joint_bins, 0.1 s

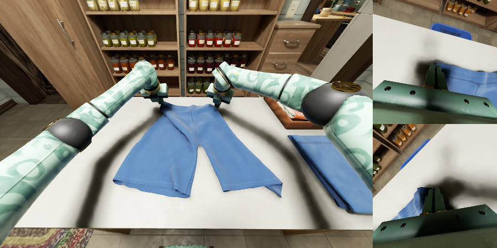R joints 104 17 -101 59 -129 82 52, 724 -162 39, 38 -11 -92, -47 -88 -9, 3. L joints 83 15 -56 62 75 -96 -116, 733 131 52, 44 -8 -89, -4 -100 7, 3. Torso joints 218. Base. Head 0 46. Camera 201 0 432, 70 0 -72, 0 -100 0

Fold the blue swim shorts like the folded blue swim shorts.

129 135 131 137 130 122 122 3 129 128 128 131 128 124 132 0 128 128 128 128 128 128
